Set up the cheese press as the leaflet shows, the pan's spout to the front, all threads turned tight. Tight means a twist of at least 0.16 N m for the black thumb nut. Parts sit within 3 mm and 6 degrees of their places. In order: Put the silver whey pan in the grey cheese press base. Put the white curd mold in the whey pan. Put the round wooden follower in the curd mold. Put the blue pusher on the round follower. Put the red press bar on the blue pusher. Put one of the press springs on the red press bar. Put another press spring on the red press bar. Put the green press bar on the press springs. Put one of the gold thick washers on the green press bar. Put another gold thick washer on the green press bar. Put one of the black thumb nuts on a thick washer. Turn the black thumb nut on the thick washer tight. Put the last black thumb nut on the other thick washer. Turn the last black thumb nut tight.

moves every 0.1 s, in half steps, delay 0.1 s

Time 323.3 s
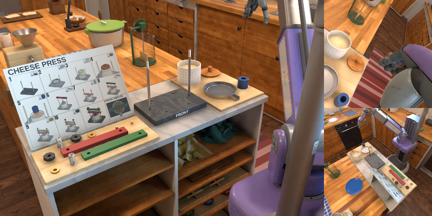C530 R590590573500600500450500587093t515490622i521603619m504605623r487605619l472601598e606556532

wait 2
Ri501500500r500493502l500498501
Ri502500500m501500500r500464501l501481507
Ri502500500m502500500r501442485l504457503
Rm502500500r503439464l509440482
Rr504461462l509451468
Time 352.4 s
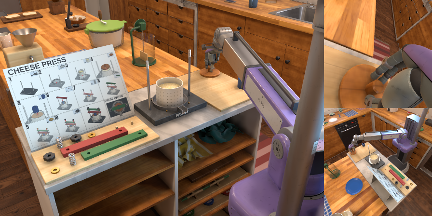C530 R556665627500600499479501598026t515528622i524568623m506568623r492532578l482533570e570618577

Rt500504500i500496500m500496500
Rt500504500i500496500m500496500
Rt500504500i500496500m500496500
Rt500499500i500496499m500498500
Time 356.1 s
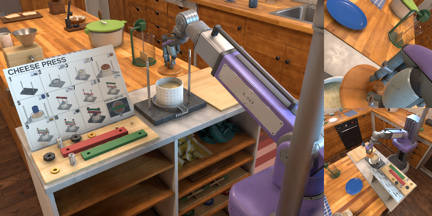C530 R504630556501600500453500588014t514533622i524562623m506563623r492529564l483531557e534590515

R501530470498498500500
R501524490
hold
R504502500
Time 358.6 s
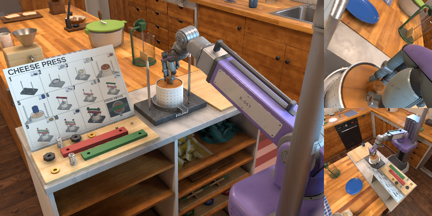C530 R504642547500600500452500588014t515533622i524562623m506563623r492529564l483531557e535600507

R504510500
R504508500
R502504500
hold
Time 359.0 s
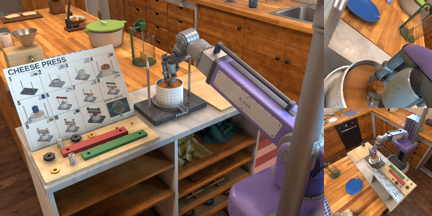C530 R504644547500600500452500588014t515533622i524562623m506563623r492529564l483531557e535602507

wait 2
Rt500507498i499497499m500496498r500500499
Rt500501500i500501500m500501500r500501500l501500500
Rt500499500r499500500l499500500
Ri500501500r500500499l499500500
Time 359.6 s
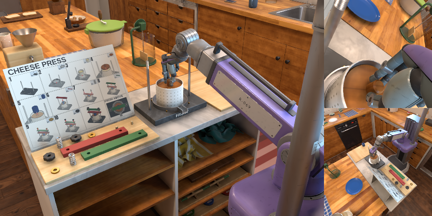C530 R504644547500600500452500588016t515532622i524563623m506564623r492529565l483531557e535602507

Rt500499500i500501500m500501500r500500499l500500501
Rt500499500l501500500
Rt500495500i500505500m500505500r500500501l501500501
Rt500493500i500507500m500507500r500500503l500500506
Rr499501510l500500505
Rm501502500l500501509
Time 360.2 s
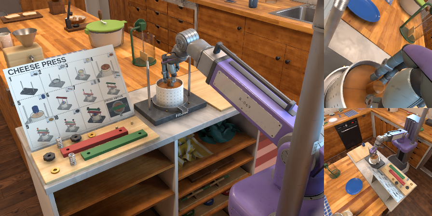C530 R504644547500600500452500588026t514527622i524568623m506569623r492529566l482530558e535602507

Rl500501505
Rr500502505l500502507
R504486500r500501503l500501505
R502462500r500501503
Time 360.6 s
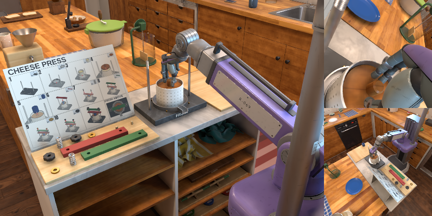C530 R504644547500600500452500588032t514524622i524571623m507571623r491530575l482531566e535602507

R502432504500502500500t501498500i500502500m500503500l500501502
R505406510500504500500t501494500i500506500m500506500
R514392523500510500500t500491500i500509500m500509500
R528388535500516500500t500489500i500511500m500510500
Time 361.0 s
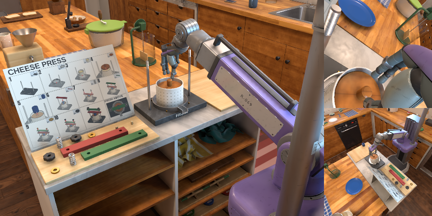C530 R504633548500600500453500588037t515522622i524573623m507573623r491531578l482532570e535593508

R549400545500520500500t500490500i500510500m500510500
R571418549500522500500
R593440549500524500500
R607460548500524500500
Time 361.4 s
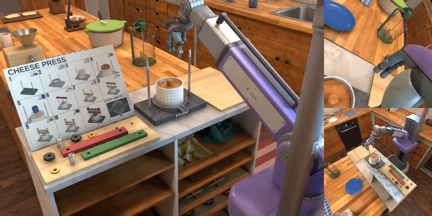C530 R512614556500600500464500593060t515510622i524585623m507585623r491531578l482533570e538576514

R615482543500522500500
R617498541500520500500
R619510541502518498500
R617520541502516498500
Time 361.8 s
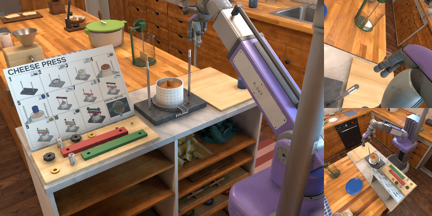C530 R533609565499600499478501598063t515509622i524586623m507586623r491531578l482533570e553572520

R614530539502516498500
R610540539500516498500
R608548540500514500500
R602556540500512500500
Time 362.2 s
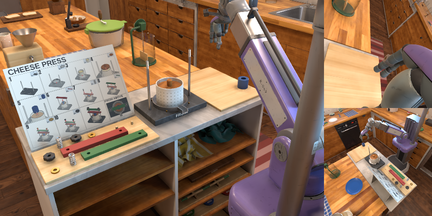C530 R555614572500600500489500599063t515509622i524586623m507586623r491531578l482533570e568577525

R598564541502512498500
R590572539502512498500
R584580538502510498500
R576588535500508500500
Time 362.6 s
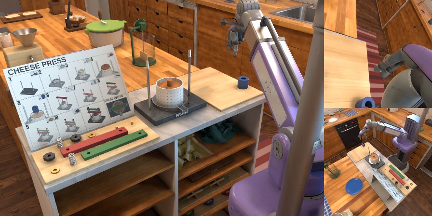C530 R574626580500600500497500600063t515509622i524586623m507586623r491531578l482533570e582587531

R563596530500508500500
R549602525
R532592517502504498500
R517572508
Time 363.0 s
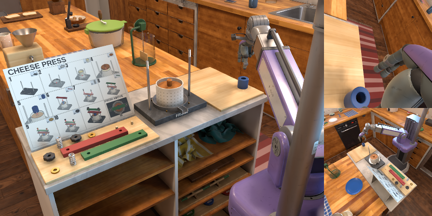C530 R587645587499600499502501600063t515509622i524586623m507586623r491531578l482533570e592602535

R506546501
hold
R500504498
hold
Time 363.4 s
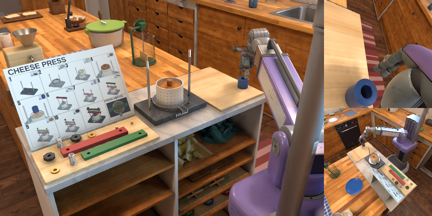C530 R589655588500600500502500600063t515509622i524586623m507586623r491531578l482533570e593611536

hold
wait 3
R498500498
hold
hold
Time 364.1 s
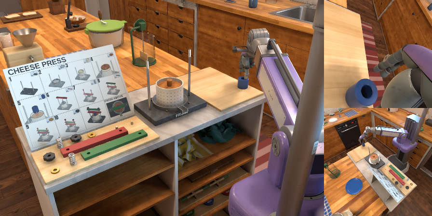C530 R589655588500600500502500600063t515509622i524586623m507586623r491531578l482533570e593611535

hold
R502514500
R502528500
R502536500
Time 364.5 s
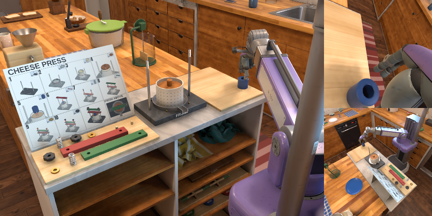C530 R589657588500600500502500600063t515509622i524586623m507586623r491531578l482533570e593612535

R500534498
R500526498
R500520498
R500510500
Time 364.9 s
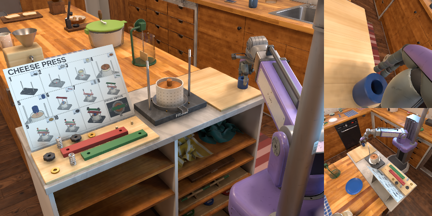C530 R589663587500600500502500600063t515509622i524586623m507586623r491531578l482533570e593618535

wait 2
Rt500503500m500498500
Rt500506500i500496500m500495500
hold
Rm500495500
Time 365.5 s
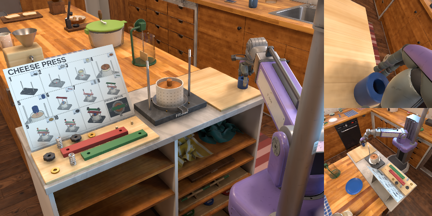C530 R589664588500600500502500600059t515511622i524585623m507584623r491531578l482533570e593619535

Ri500497500m500494500
Ri500497500m500494500
Rt500501500i500497500m500494500
Rt500502500i500497500m500494500
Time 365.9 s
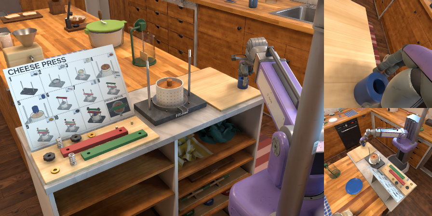C530 R589664588500600500502500600049t515515622i524581623m507577623r491531578l482533570e593619535

Rt500503500i500497500m500494500
Rt500499500i500496500m500499500
Ri500495500
Rt500499499i500494500
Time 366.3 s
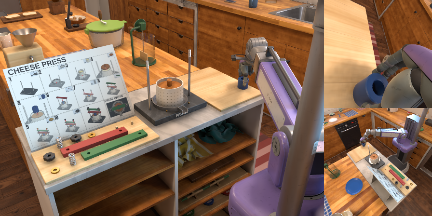C530 R589664588500600500502500600046t515514623i524576623m507574624r491531578l482533570e593619535

Ri500493500
Ri500493500
Rt500504500i500498500m500497499
Rt500511499i499497499m499494498r500499497l501499499
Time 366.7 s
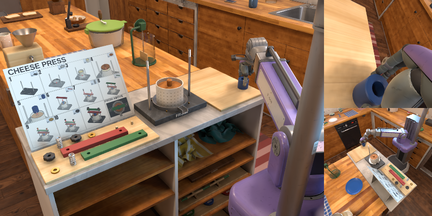C530 R589664588500600500502500600044t515513622i524570623m507574623r491531578l482533570e593619535

Rt501516498i499495499m499492498r500499496l501499496
Rt501516497i499493498r500499496l502499496
Rt501513498i499492499r500499496l502499496
Rt501511498i499493499r500499496l502500496
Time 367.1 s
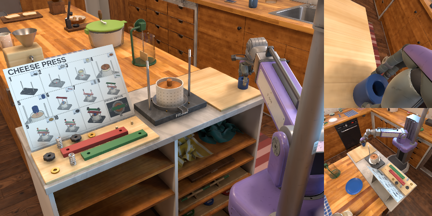C530 R589664588500600500502500600041t515516622i524571623m506572623r491530575l483531566e593619535

Rr500499496l501499496
Rr500499496l501499496
Rm500494499r500499496l500499496
hold
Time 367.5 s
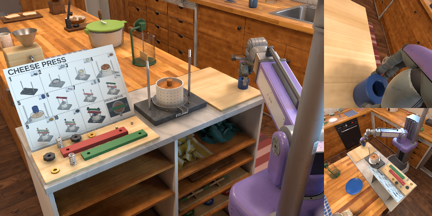C530 R589664588500600500502500600041t515515622i524571623m506571623r492529571l484530561e593619535

R502486500r500499496
R502462500t500511498r500499496l500501498
R493436495
R479416486
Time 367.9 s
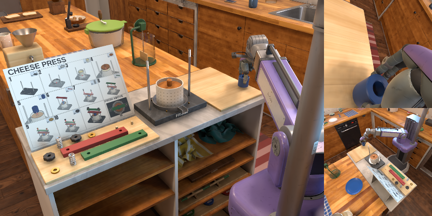C530 R589660588500600500502500600041t515515622i524571623m506571623r492528567l483530558e593617535

R459408474t500513498r500501497
R442406461t501514498i499492499m500493498
R429410451t501516497m500492497
R422416445r500501498
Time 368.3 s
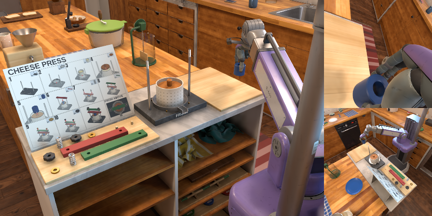C530 R580643582501600500503500600041t515515622i524571623m506571623r492528565l483531557e587603532

R420426440
R417432434
R417438430
R414444426
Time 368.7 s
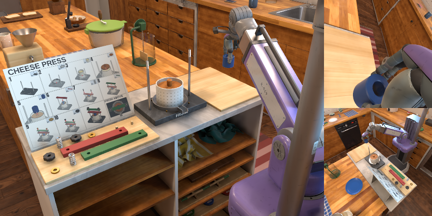C530 R564628570501600501503499600041t515515622i524571623m506571623r492529564l483531556e575591522

R412450424
R412454424
R408460425
R402468427
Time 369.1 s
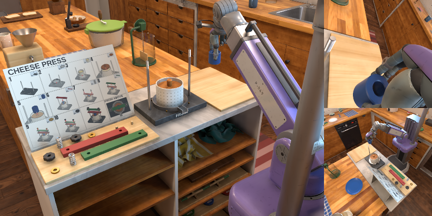C530 R547619556501600501503499600041t515515622i524571623m506571623r492529564l483531556e561583510

R395478436
R388490449
R382506469498498502500
R383522491
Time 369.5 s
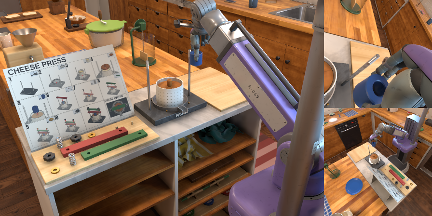C530 R527615544501600500503499600041t515515622i524571623m506571623r492529564l483531556e545579501

R393542512
R408560527
R436568526
R466564517
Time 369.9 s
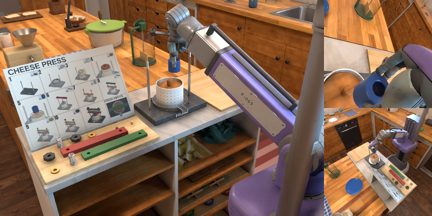C530 R507624547500600500502500600041t515515622i524571623m506571623r492529564l483531556e527584503

R491546507
hold
hold
Rt501511499i499494499m500495499
